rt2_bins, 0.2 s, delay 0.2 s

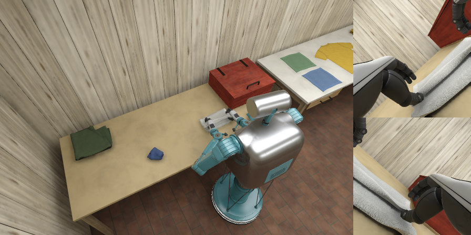R 483 -117 844, 63 0 -78, 78 -1 63, 36, tips 15 21 124, 21 72 125, 4 72 125. L 482 84 845, 62 -7 -78, -77 8 -63, 36, tips 15 -21 124, 21 -72 125, 4 -72 125. Base. Camera -389 737 2299, 57 -24 -78, -44 -90 -4

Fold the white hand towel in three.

0 122 128 129 129 138 127 158 128 128 128 128 128 128 128 128 128 119 128 129 131 142 129 159 128 128 128 128 128 128 128 128 128 128 128 128
